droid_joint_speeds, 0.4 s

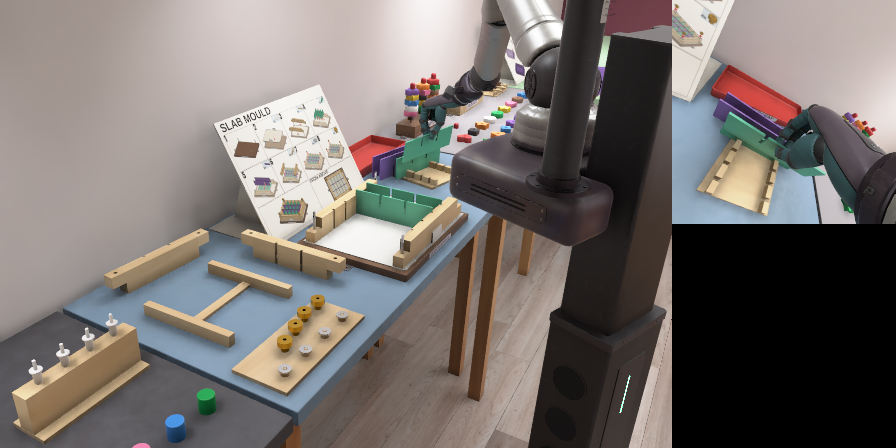R joints 32 67 -8 70 -93 -36 66, 654 -306 977, 17 2 -98, 98 13 18, 0, tips 14 39 125, 21 54 125, 3 54 124, -9 40 66, -22 39 60. Torso joints 860. Base. Camera -552 928 1524, 72 -54 -44, -60 -80 1

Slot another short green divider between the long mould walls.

[-0.18, -0.58, 0.20, 0.91, 0.95, 0.63, -0.58, 1.00, 0.000, 0.000, 0.000, 0.000, 0.000, 0.000, 0.000, 0.000, 0.000, 0.000, 0.000, 0.000, 0.000, 0.000, 0.000, -0.001, 0.000, 0.000, 0.000]
